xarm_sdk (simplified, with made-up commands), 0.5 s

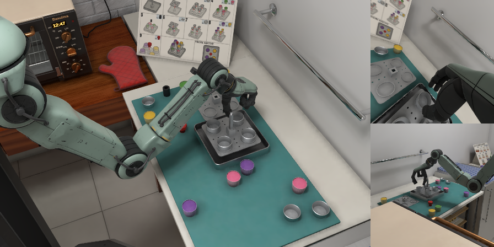R 632 294 916, 0 0 -100, 86 51 0, 51, tips 19 21 149, 31 91 150, 8 91 150, -13 48 75. Camera 385 -657 1866, 5 69 -72, 99 -13 -6
arm.set_servo_cartesian([631.9, 293.9, 916.1, 179.9, 0.1, 120.8])
arm.set_gripper_position(377)
arm.move_thumb(19.3, 20.7, 148.5)
arm.move_index(31.2, 90.8, 149.7)
arm.move_middle(7.7, 91.0, 149.8)
arm.move_ring(-13.3, 48.3, 74.9)

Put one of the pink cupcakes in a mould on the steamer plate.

arm.set_servo_cartesian([619.8, 245.8, 989.4, 180.1, -0.1, 109.3])
arm.set_gripper_position(378)
arm.move_thumb(19.3, 21.7, 148.5)
arm.move_index(31.2, 91.2, 149.7)
arm.move_middle(7.7, 91.1, 149.8)
arm.move_ring(-13.4, 48.0, 78.9)
